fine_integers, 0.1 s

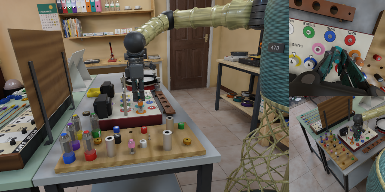R 626 -218 99, -1 -1 -100, 8 100 -1, 17. Base. Camera 658 527 361, -7 -94 -33, -99 10 -6
62615,-21766,9925,-1302,-31330,121,1661,0,0,0

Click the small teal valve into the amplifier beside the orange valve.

62624,-21821,9316,-1304,-31333,102,952,-1,0,-1
